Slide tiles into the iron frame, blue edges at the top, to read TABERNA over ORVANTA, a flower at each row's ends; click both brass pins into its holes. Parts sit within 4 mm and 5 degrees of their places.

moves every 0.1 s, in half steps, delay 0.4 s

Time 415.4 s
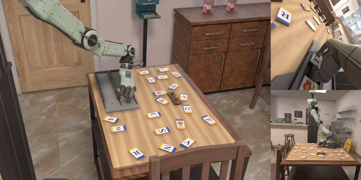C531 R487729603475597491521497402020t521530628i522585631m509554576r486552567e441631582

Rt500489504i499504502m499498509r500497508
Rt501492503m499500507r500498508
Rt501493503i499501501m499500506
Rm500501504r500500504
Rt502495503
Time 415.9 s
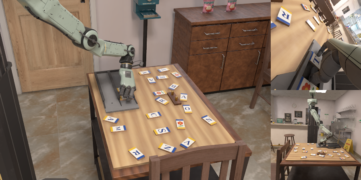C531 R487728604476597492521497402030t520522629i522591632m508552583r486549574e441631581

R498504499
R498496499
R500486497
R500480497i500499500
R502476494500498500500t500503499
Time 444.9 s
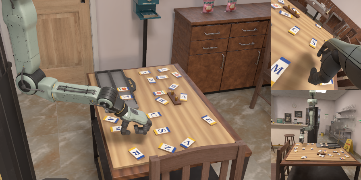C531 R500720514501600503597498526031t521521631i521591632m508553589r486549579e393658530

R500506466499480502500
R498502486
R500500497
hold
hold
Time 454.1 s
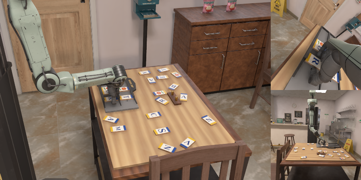C531 R468728600500600502479498598036t521519632i521595634m508552589r486548579e404658533

R502470452500520503500i500498499
R503482424499530504500t500501499
R506494403498538506500
R506498393498542506500
R506502393498544506500
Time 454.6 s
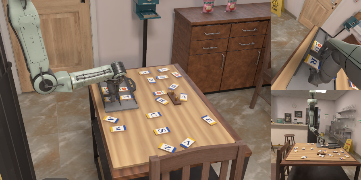C531 R468721595499600502487498599032t522521631i521592633m508552589r486549579e399658530

R505506397500542507500
R504510409499536504500
R502512435498526503500
R503508462499516502500
R502504484
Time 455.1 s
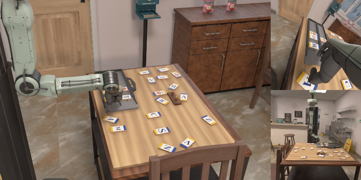C531 R469720569494600504522498597031t522521630i521591632m508552589r486549579e387658528

hold
R500502500497500500500
hold
hold
R500520500
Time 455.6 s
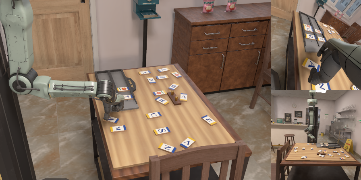C531 R470722557493600506539498592031t522521630i521591632m508552589r486549579e381657530

R502542501
R500544500
R500536500
R500526500
R500518500
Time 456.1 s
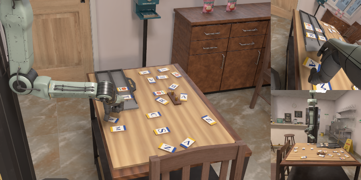C531 R470726557493600505539499592031t522521630i521591632m508552589r486549579e382658530

R498512499
hold
Rt499500502i500499501
hold
Rt500502500i501497499
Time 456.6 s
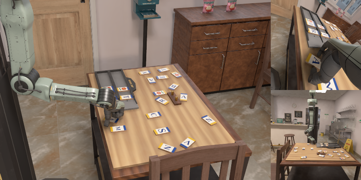C531 R470732557493600505539498592031t522522629i521592631m508552589r486549579e383658529

Rt500505499i501494499
hold
Ri500495500
R499508502t500503500i500495500
Rt500504500i500495500
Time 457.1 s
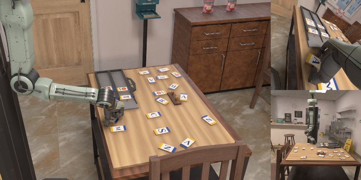C531 R470732557493600504539499592029t522523629i522590631m508552589r486549579e383658530

Ri500495500
Rt500504501i500496501
Rt500499501i500500501
Rt500502500i500498500m500500499r500500499
Rt501504499i501496498m500500496r500500496
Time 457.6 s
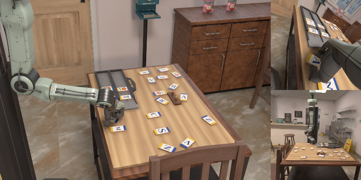C531 R470732557493600504539499592020t522528628i523582630m508552589r486549579e383658529

Rt501506499i501495498
R498506499m500500496r500500496
R499496502t500505499i501493498m500500496r500500497
R499484502m500500496r500500497
R500476500m500500496r500501497
R500474500
R502464504500498500500m500500496r500501497
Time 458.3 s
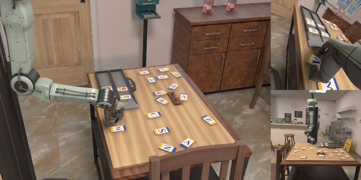C531 R470732557493600504539499592018t522530628i523581630m508552585r486549575e383658529

R511454513500492500500
R528462533500478500500m500501497r500501497
R544476552500466500500
R559488565500458503500
R566498572500452503500i501493498m500501499r500501499
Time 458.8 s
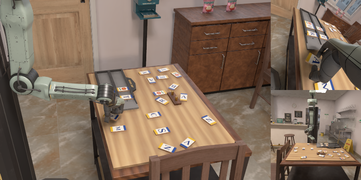C531 R470724558493600504538499593018t522530629i523581630m508552579r486550570e383658529

R565506574502450501500
R560510571503454500500
R546512553501464498500
R528512533501478498500
R513508517503490500500
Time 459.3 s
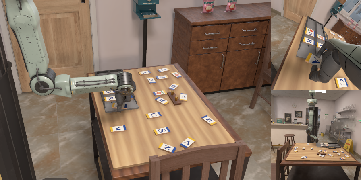C531 R483720572491600501506500600018t522530629i523581630m508554576r486551568e406658530

hold
R500500500500500500500
hold
R500502500
R502514501
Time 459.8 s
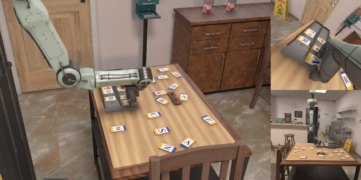C531 R493723584491600499477499597019t522530629i523581630m508554576r486551568e428653536

R500526503
R499524504
R498518506
R497512510
R494506518
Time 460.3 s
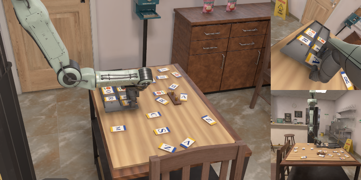C531 R493725584491600499478499597019t522530629i523581630m508554576r486551568e429653537

R491504533
R489506546
R490506552
R487506552
R486506554
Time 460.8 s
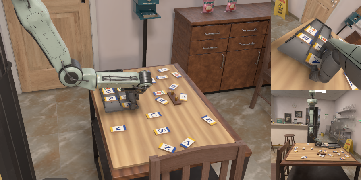C531 R493729588491600499478499597019t522530629i523581630m508554576r486551568e429652538

R487506552
R491506533
R496506512
hold
hold
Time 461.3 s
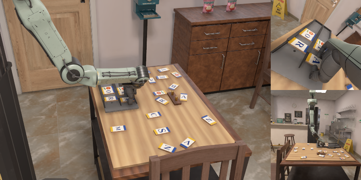C531 R489729602491600499478499597018t522530628i523581630m508554576r486551568e430651543

R500500500
hold
hold
hold
Ri501494498
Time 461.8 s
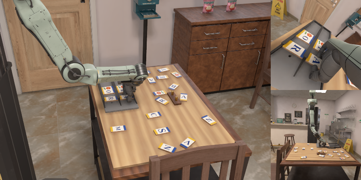C531 R489729605491600499478499597019t522530628i523581630m508554576r486551568e430651544

R500502500t500502499i501497499
R498504499t500499500i500499500
Ri500501500
hold
Rt500499500i500501500
Rt500497500i499502500
Rt500493500i499507500m500499502r500499502
R500504500t498490504i498510503m500499507r500498506
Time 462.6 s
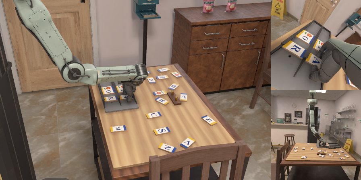C531 R489729605491600499478499597020t522529628i523583630m508554576r486551568e429651544

Rt498490504i498510503m500498509r500497508
Rt498492504i498508503m500499509r500498508
Rt498493503i499506502m500500507r500499506
Rt498494504
Rr500500502
R500510497t499495503m500500501
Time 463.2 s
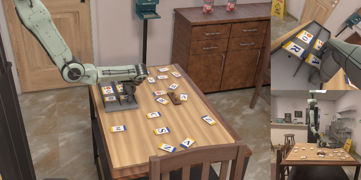C531 R489729605491600499478499597031t521521630i521591632m508552583r486549574e430651544

R498504496i500500501
R500494497i500499501
R500484497t500496502i500497500
R501476498502502501500t501499501i501496499
R509462504501510498500t501504498
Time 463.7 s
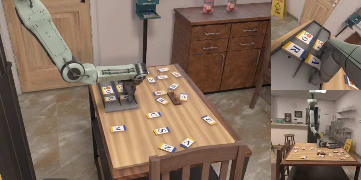C531 R489728605492600499478499597035t520520632i521596633m508552589r486548579e429652544

R520448510500520500500t501505497
R535442516500534500500
R549444521500548500500
R557446524500554500500
R558446525500558500500
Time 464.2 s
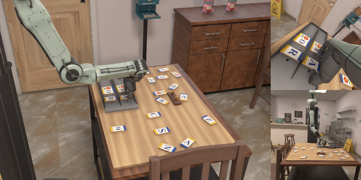C531 R491719606492600500486499599033t521519632i522591633m508552589r486548579e427652543

R557444527501558498500
R557444527501558498500
R560444526501560498500
R560446526501560498500
R559446528500558497500
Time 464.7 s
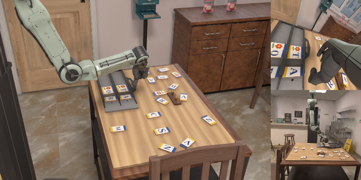C531 R506704612492600504536499593032t521521631i522591633m508552589r486548579e427652543

R559444528498558499500
R559444528498558499500
R557446527498558499500
R556444528500558497500
R556444528500560497500
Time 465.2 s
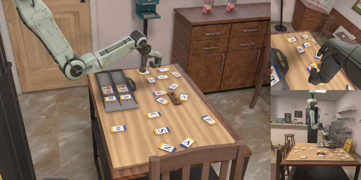C531 R521690619495600508577499563032t521521631i522591633m508552589r486548579e430650548

R557446527498560499500
R559444528498558499500
R556446528498556499500
R551450525498554499500
R545454523500548500500
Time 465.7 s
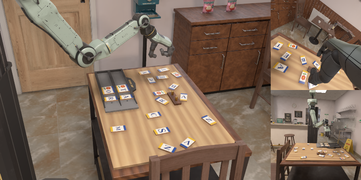C531 R539673627501600509600498506032t521521631i522591633m508552589r486548579e443639565

R540460519500540500500
R534466517497536500500
R529470514498530499500
R523474512498524499500
R515484506500516500500
